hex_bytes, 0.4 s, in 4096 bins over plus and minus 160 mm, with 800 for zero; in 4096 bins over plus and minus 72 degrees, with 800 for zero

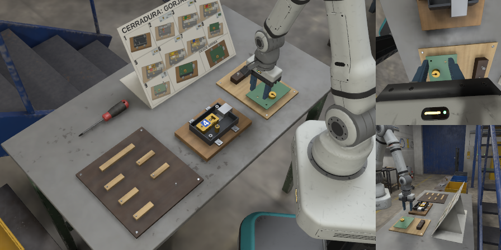R 240 1045 978, 0 100 -1, -70 0 71, 44. Base. Camera 1124, 0 78 62, 100 0 0

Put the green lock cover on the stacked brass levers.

55276085E800800800994800800800
